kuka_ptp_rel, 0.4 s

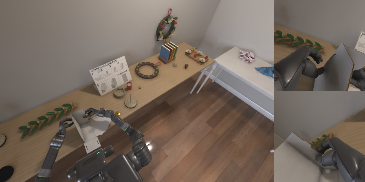R joints 33 19 -23 81 84 -37 28, 601 -50 914, 6 98 -19, 100 -6 0, 0, tips 15 40 124, 24 53 125, 7 52 125, -10 43 56, -22 42 51. L joints 47 31 -48 97 28 -44 95, 610 50 925, 29 -79 -53, -94 -35 0, 17, tips 14 -31 124, 24 -63 125, 6 -63 125, -10 -41 66, -22 -39 60. Torso joints 271. Base. Camera -79 -68 1961, 48 -40 -78, -59 -80 4

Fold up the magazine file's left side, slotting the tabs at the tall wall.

R: PTP_REL {A1 0.05, A2 0.00, A3 0.02, A4 -0.05, A5 0.02, A6 -0.04, A7 -0.01}
R: GRIP(0.2)
L: PTP_REL {A1 0.04, A2 -0.72, A3 -0.04, A4 -0.16, A5 -0.60, A6 -0.38, A7 0.20}
L: GRIP(20.3)
L: SET_thumb({thumb_x 0.0, thumb_y 1.1, thumb_z 0.9})
